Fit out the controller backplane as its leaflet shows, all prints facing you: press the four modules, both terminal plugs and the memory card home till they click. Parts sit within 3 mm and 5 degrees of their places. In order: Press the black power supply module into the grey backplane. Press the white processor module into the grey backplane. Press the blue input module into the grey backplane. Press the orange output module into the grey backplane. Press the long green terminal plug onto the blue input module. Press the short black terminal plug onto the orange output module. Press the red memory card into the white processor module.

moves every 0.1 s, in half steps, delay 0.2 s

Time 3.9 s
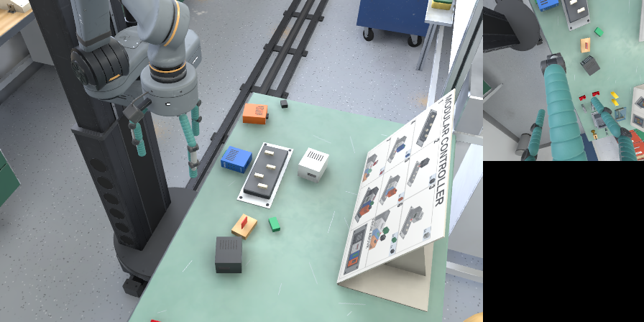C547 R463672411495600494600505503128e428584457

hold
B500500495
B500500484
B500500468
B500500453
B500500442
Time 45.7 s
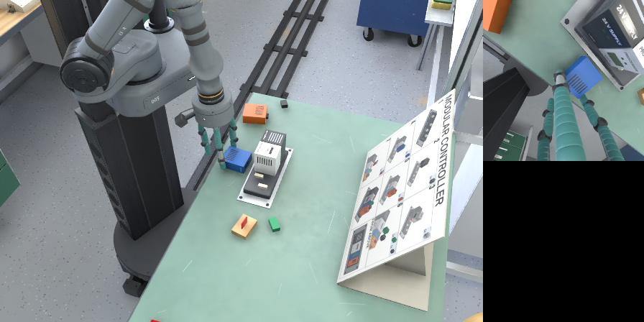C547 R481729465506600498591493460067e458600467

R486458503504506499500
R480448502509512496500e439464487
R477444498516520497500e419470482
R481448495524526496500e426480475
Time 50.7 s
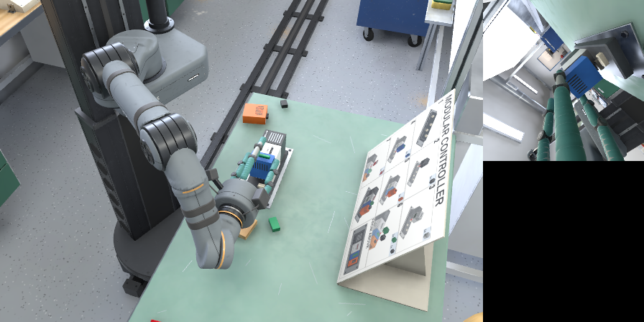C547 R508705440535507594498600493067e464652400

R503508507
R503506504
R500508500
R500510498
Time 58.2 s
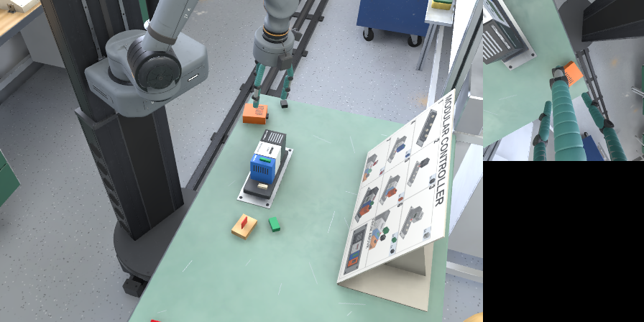C547 R514709502489599506401489508086e482592480

R499516504
hold
hold
R500500500
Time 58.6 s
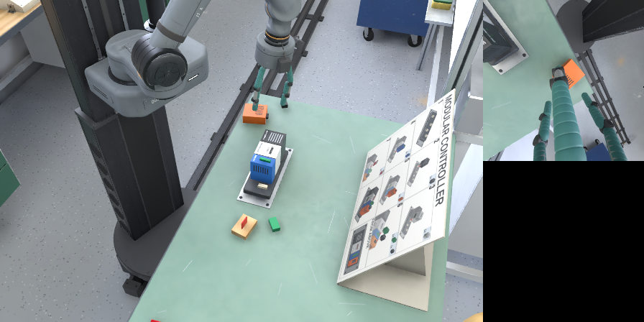C547 R514715506488599501402488515086e489597488

hold
hold
R504510497
R506522499
R506536499
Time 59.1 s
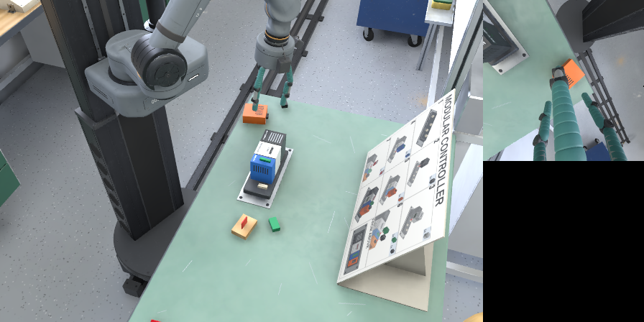C547 R514716506488599501402488515086e489597488

R502544500
R500542500
R498534498
R498522500
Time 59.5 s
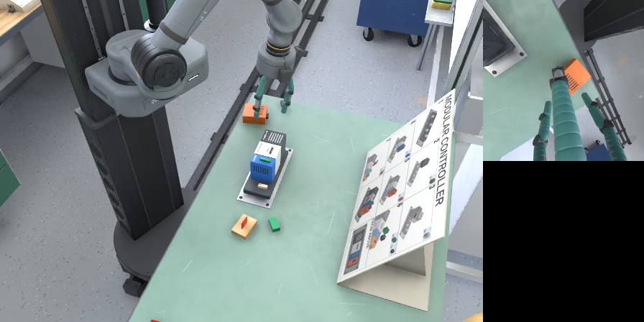C547 R515724506487599501402487515086e494601490

R498514500500500498460
R500508500500500498460
R500502500500500500460
R500500500500500500460
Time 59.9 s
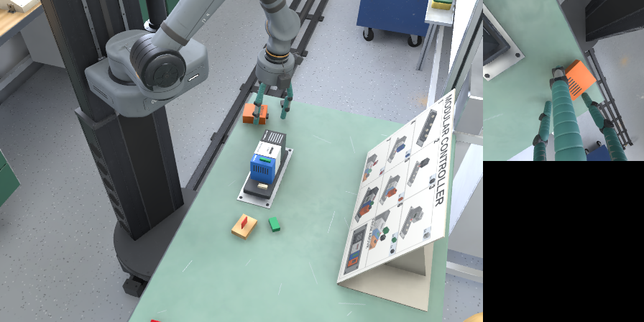C547 R514729506488599501402488515085e496604491

R500500500500500500460
R500500500500500500460
R500500500500500500460
R500502500500500500460
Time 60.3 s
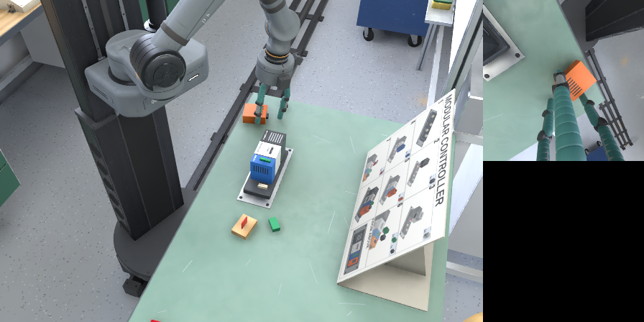C547 R514729506488599501402488515068e496604491

hold
hold
hold
hold
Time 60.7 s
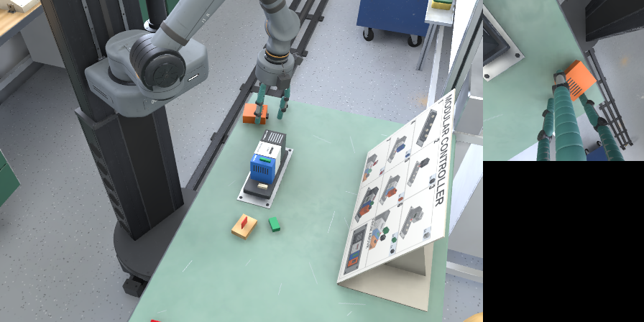C547 R514729506488599501402488515067e496604491

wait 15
R500494500
R500486500
R494466499502500500500
R487448496502498500500
R478426492504494499500
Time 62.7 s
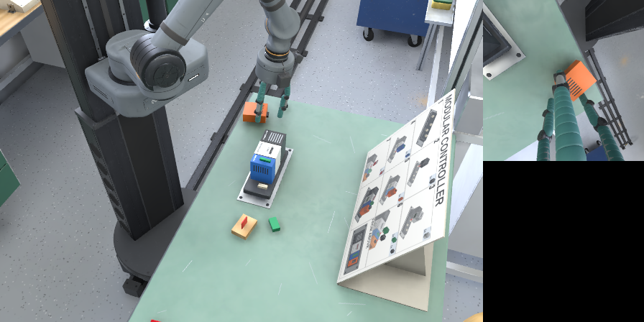C547 R514726506488599501402488515067e495603491

R471410485508490499500
R466404472514486497500
R464408460517482495500
R467418453521478492500
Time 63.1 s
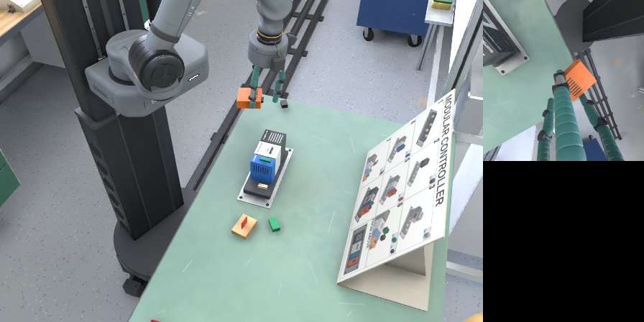C547 R509709503491599506401491508067e483593484

R470428451524474489500
R476440448528472487500
R479446443530472484500
R481456441531472480500
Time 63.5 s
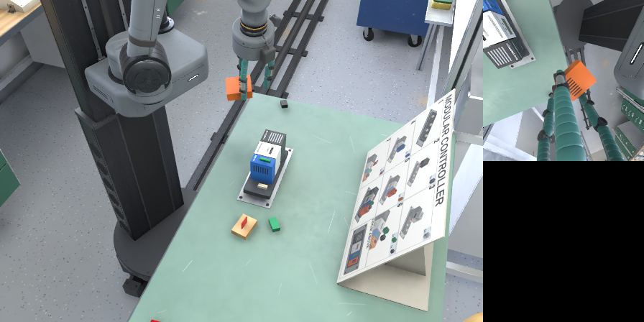C547 R502692493497598521401499490067e461585468

R485464444530474478500
R488472447530476476500
R490476449530478474500
R492480447531478470500
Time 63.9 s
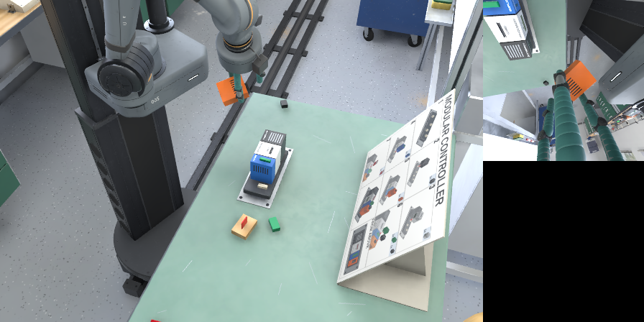C547 R498682480506590543406519472067e447583459

R493484442531478468500
R495488440532478464500
R495492438532480462500
R496498436531482458500
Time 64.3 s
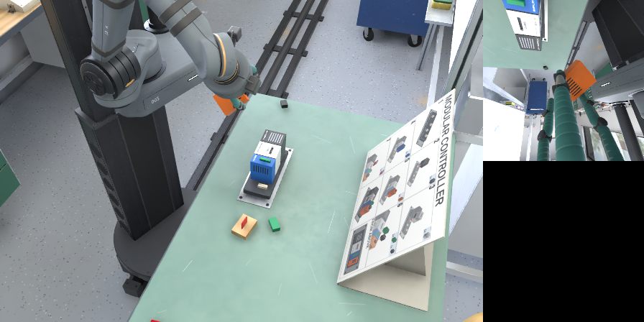C547 R496678468516574565419548466067e445586448

R498502433532484453500
R502512433528486454500
R504520434524488455500
R507526442521490458500
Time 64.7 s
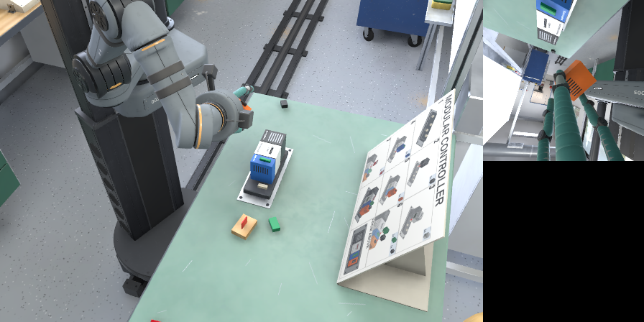C547 R495678454527549583445578472067e449598428

R511534447517492462500
R515548450514494465500
R520560454510496466500
R526572463507498470500
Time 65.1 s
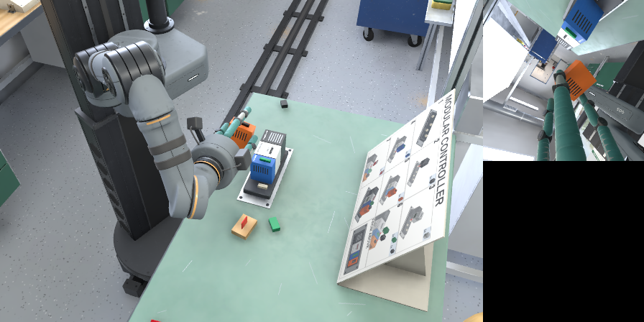C547 R497684441532526591474595483067e453618409

R528578474506500479500
R528574487504500487500
R524562496499500492500
R516544501497500496500
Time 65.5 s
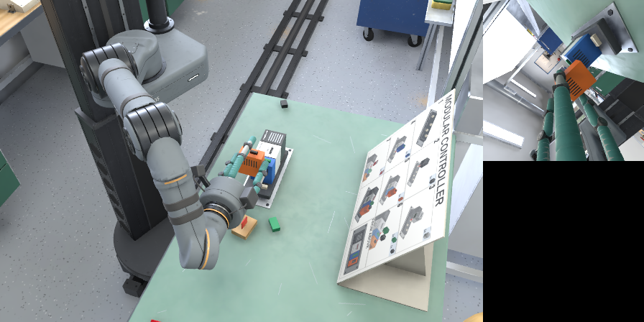C547 R502700433535512593494599490067e458643398

R511526502
R506512501
hold
hold
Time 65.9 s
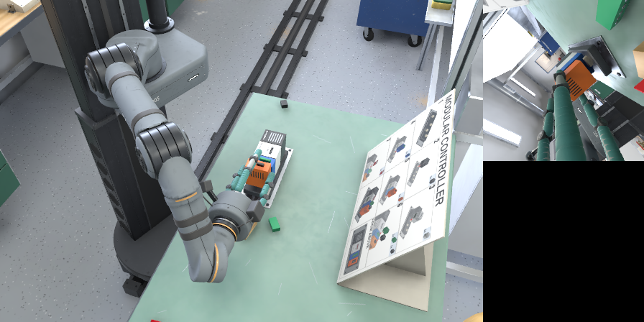C547 R505708433535511593496599489067e461655397

hold
hold
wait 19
R501504504
R503508507498502500500
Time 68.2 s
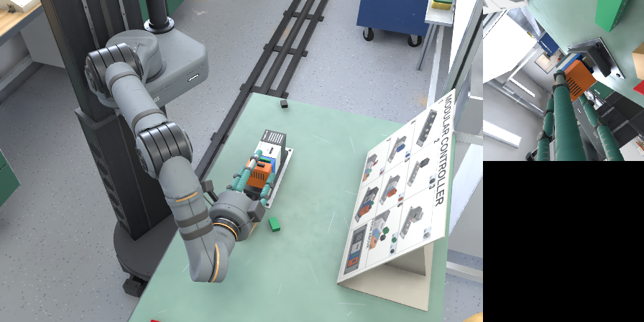C547 R505708433535512593496599489067e461655397

R503508506
R500506500
R500508498
R500508500
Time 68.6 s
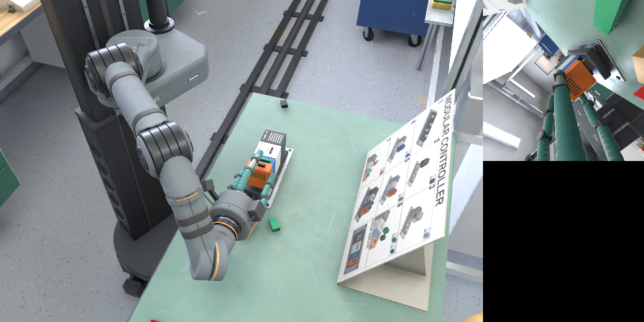C547 R506710434536513593496599488067e462654398

R500510502498500502500
R500512500
R500514500
R500518500
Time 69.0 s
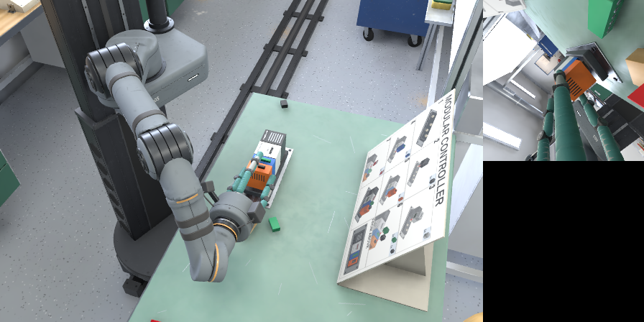C547 R506711434536513593495599488067e462656398

R500520500496498501500
R500522500494498501500
R500518500
R500516500
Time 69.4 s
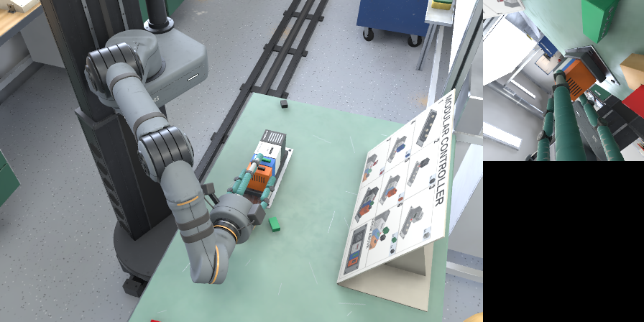C547 R506712434536512593495599489067e462658397

R500508500498500500500
R500500500500500500500
R502498500
hold
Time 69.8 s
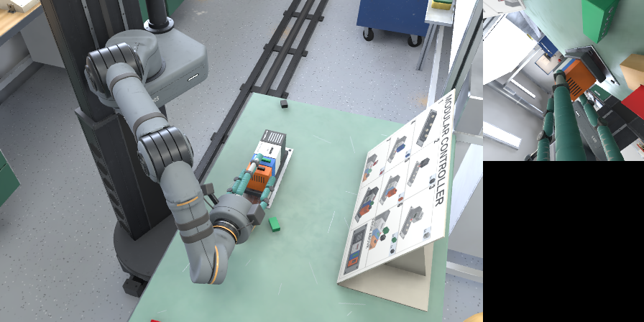C547 R505713434536512593496599489067e462658397

hold
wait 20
R500498500500500500516
hold
hold
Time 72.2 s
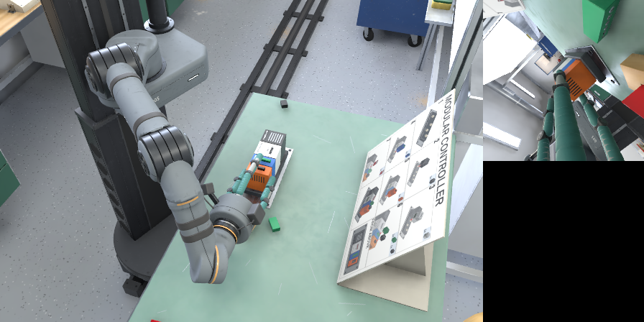C547 R505713434536513593495599488067e462657397

R500500500
hold
hold
hold
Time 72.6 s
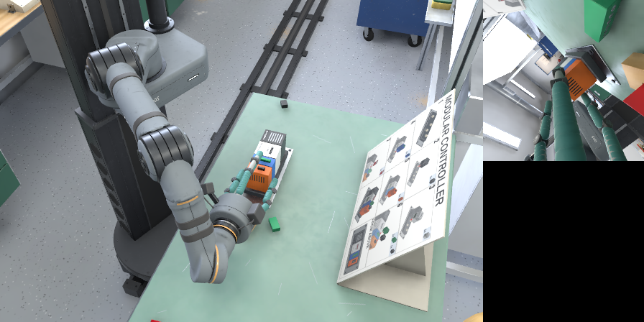C547 R506712434536513593495599488083e462657397

hold
R496496491
R492488479
R488478466498500498500
R486472460494498499460
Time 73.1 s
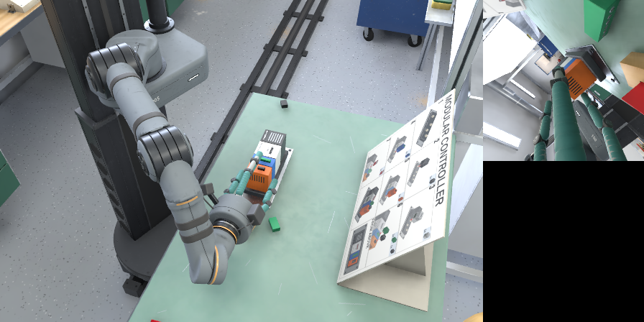C547 R505712432536513593495599488083e462657397

R495466460481498497460e484464499
R504464467469496496460
R510474476454492494462
R515488481444490496500
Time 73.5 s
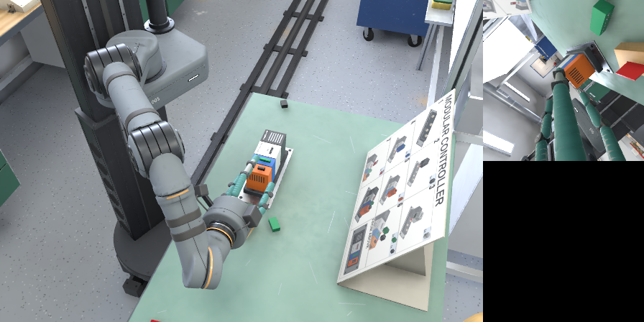C547 R503705424535522591497597478073e458652396

R517498485443490498500
R516502485443490500500
R514506485442486505500
R513510483440484507500
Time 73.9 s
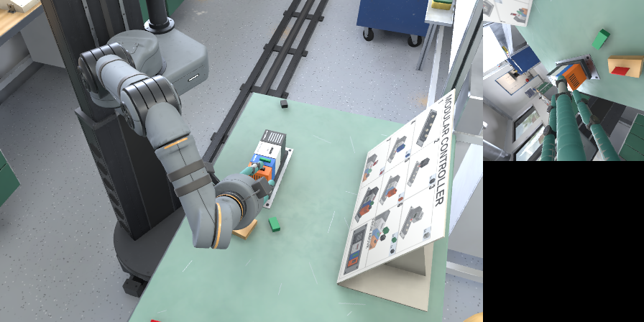C547 R506703419529556577502580441038e458632403

R515512483438482507500
R513514483439482509500
R515518483441480511500
R517524481443476513500
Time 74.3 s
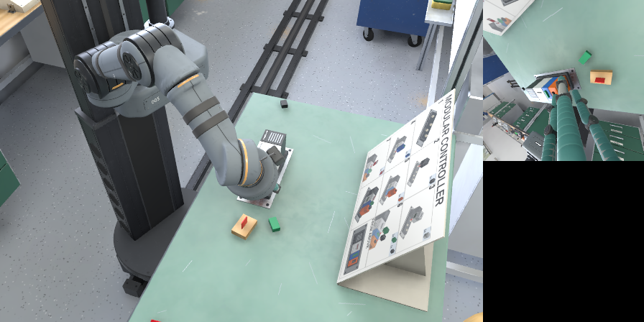C547 R510705416517587547508546412038e461615417

R517534483450476513500
R516540485457478512500
R512536490471484509500
R507530493483490505500e519516515
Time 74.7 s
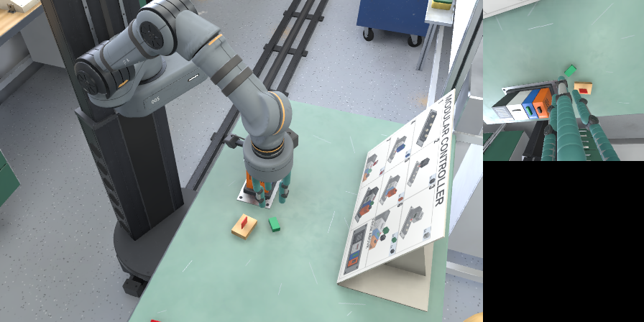C547 R513711412504599511521510403038e466608430

R501518496e507514505
hold
hold
R500502502
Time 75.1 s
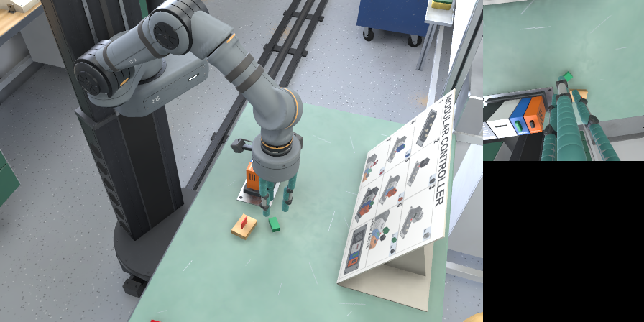C547 R514716411500600500528500404038e471610434

hold
hold
hold
R500510498
R500522498498500500500
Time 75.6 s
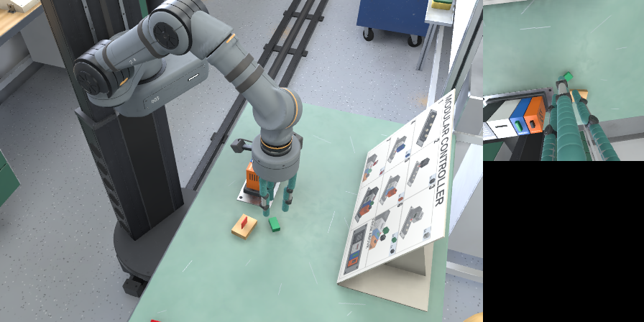C547 R515716411500600500528500404038e471610434

R499536496
R500544498
R500542500
R500536500
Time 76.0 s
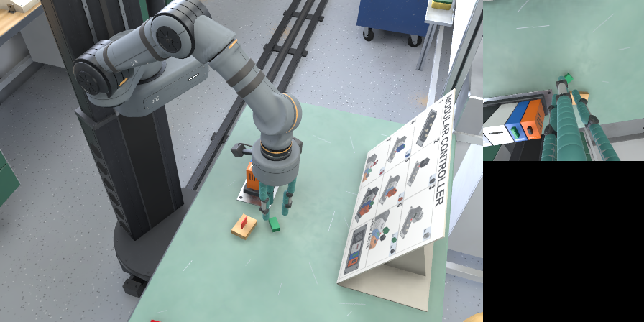C547 R514721410500600500528500404038e472613433

R500524500
R500514500500500500461
R500506500
R500504500
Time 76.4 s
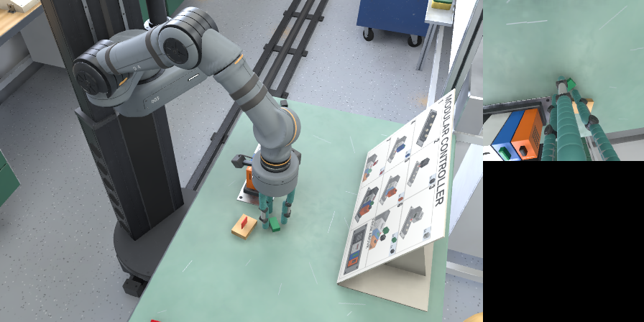C547 R514729410500600500528500404038e475617432

hold
R500500500
hold
hold
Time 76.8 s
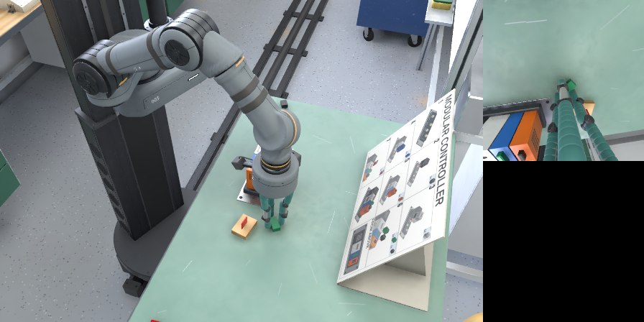C547 R514730410500600500528500404023e475618432

hold
hold
hold
hold
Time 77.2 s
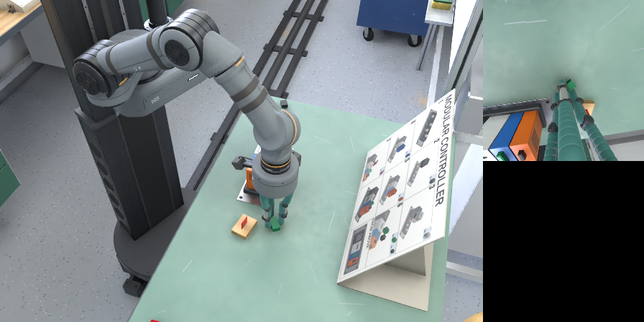C547 R514730410500600500528500404022e475618432

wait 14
R502494500
R506488501
R517488505
R526492507
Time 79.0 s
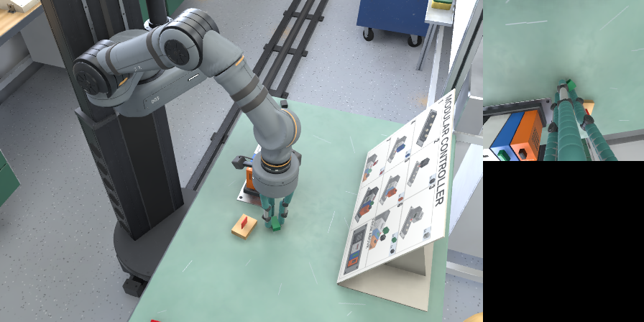C547 R515729410500600500528500404022e475618432

R526502507
R521510504
R513512504
R504510501
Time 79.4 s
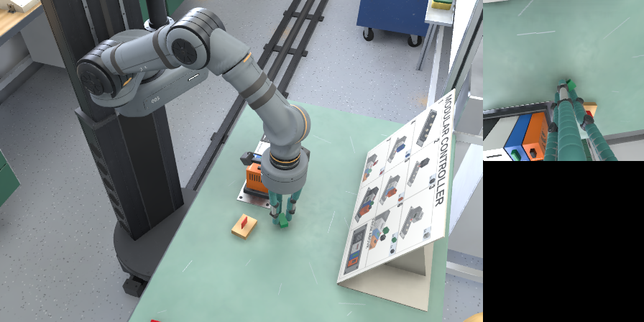C547 R520728412500600500528500404022e478618433

hold
R500502500500500500516
R500500500
hold
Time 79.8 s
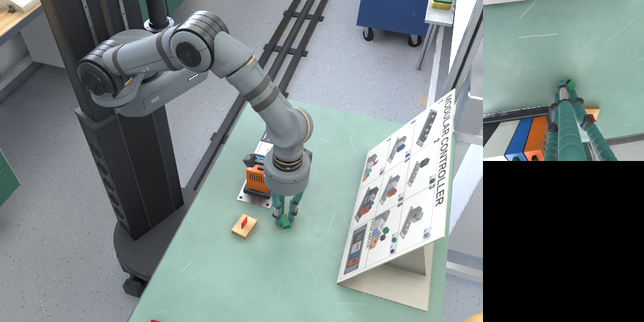C547 R521730412500600500528500404022e480619433

hold
hold
hold
hold
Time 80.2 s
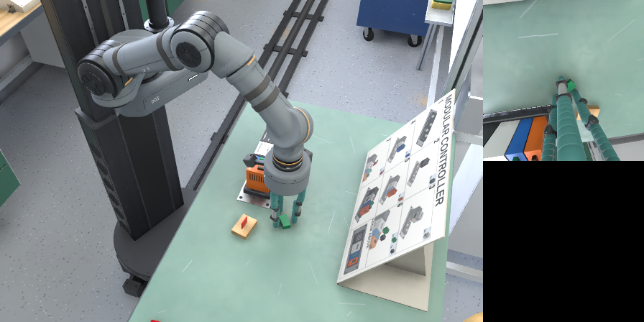C547 R521730412500600500528500404038e480619433

hold
R500490500
R500478500500496500520
R498470498500486498500
R498468498502474498500
R495472497502458500500
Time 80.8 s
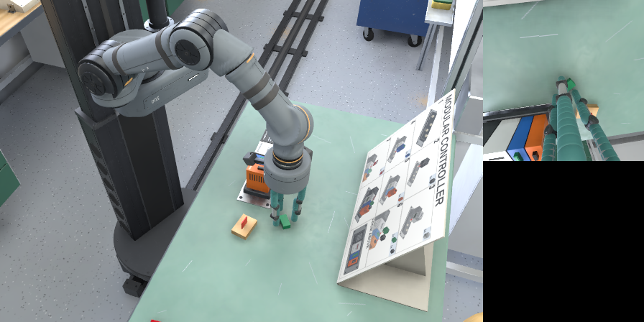C547 R521728412500600500529500404038e479618433

R495480495500444500500
R495486495500440500500
R495488495500442500500e488498500
R495488495500442498500
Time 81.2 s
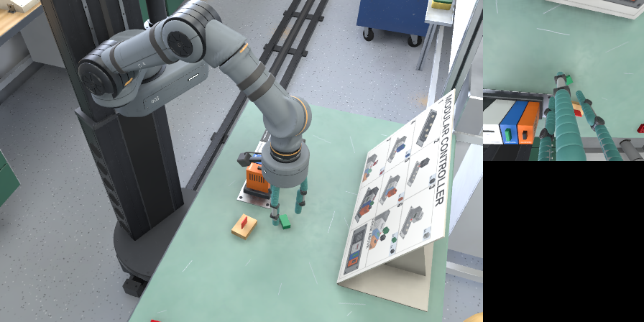C547 R520722411501600500556500417058e476614433

R493488495500440498500
R495488495500440498500
R495490495500442498500
R495492495498440498500
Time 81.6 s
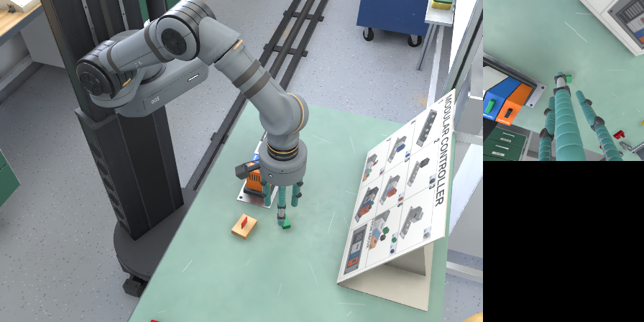C547 R518719410502600501587499451058e474613433

R495492495498438498500
R495492495500442500500
R495494495500450500500
R497498496498460498500
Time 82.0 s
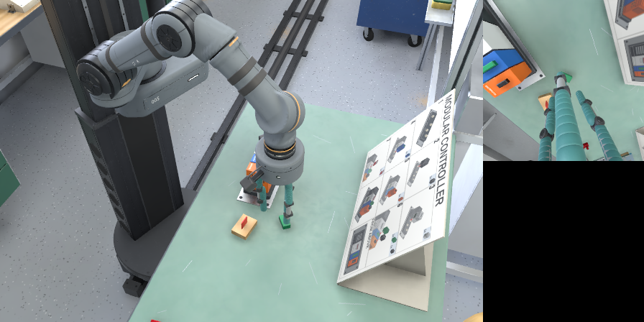C547 R517717409503600501600497495058e472611433

R498500498498474498500
R498500500500486500500
hold
hold
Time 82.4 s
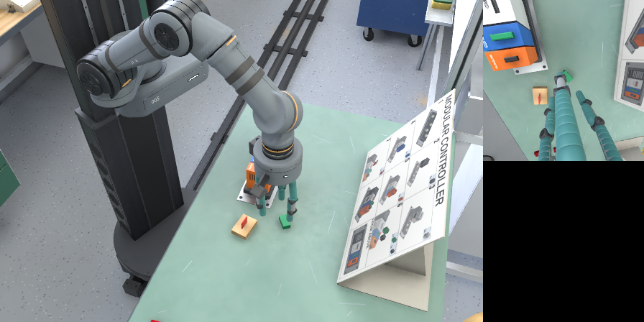C547 R517716408503600501597497526058e472610433

hold
hold
R500510500
R500522498500502500500
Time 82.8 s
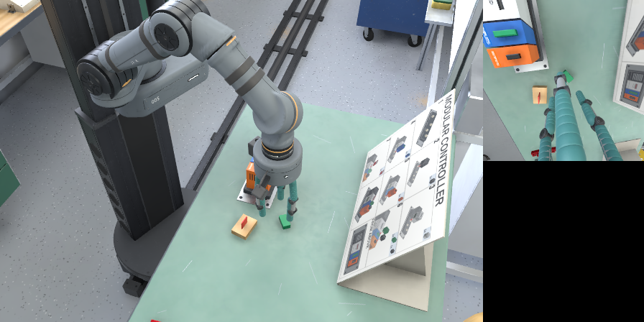C547 R516716408503600501596497528058e472610432

R500536498
R502544500
R502546500
R502538500
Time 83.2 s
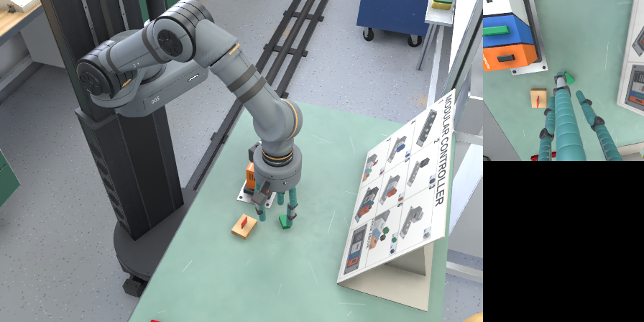C547 R516722408503600501596497527058e473612432

R500524500
R500514500500500498460
R500508500500500498460
R500504500500500500460
